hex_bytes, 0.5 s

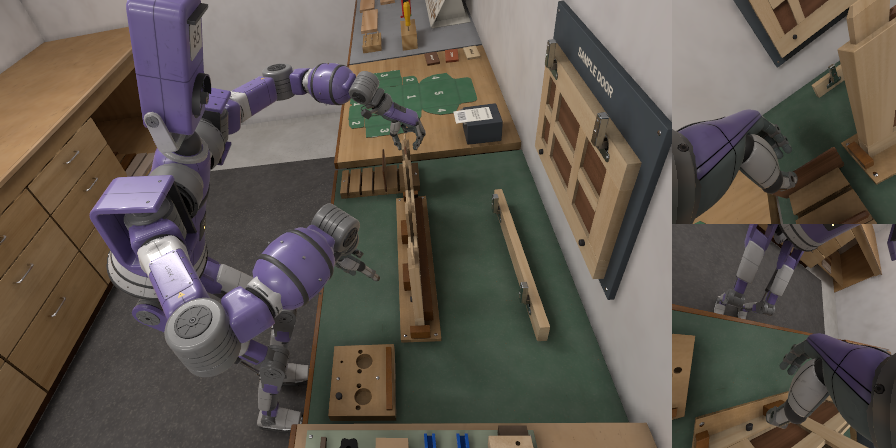R -83 757 663, 50 87 3, -62 34 71, 61, tips 14 9 124, 24 84 125, 6 85 125, -10 40 66. L 72 773 1157, 0 100 -1, -100 0 7, 28, tips 15 -25 124, 24 -68 126, 6 -68 125, -10 -40 66. Base. Camera 908, -13 67 73, 98 19 0

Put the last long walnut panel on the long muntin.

8008008008008008005D08008008008008008008008008008008008007F08058AE7E67F181FB3E800800800800800800800800800800800800800800800
